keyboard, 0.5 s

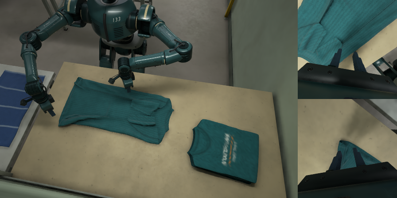R -537 1014 467, 0 99 -12, -58 10 81, 35. L -119 998 615, 0 100 -2, -34 2 94, 35. Base. Camera 1934, 0 88 48, 100 -1 0

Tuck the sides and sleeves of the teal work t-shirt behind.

R> d13 f17 s4 e14 l2 L> d36 f27 s38 i1 e20 l1
